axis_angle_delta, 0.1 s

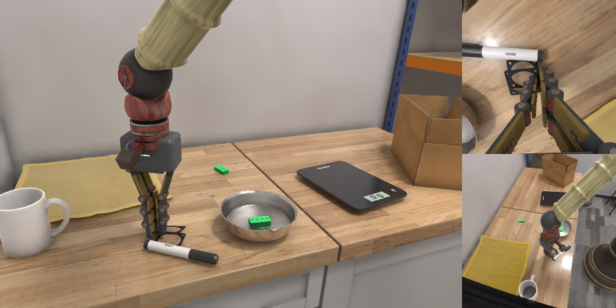R 613 445 26, 0 -1 -100, 47 88 0, 3. Camera 54 485 390, 88 -28 -37, -30 -95 2

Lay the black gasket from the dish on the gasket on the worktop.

position: 0.0 -0.1 -0.3; rotation: -0.04 0.61 -0.79 0.2; gripper: 1.5
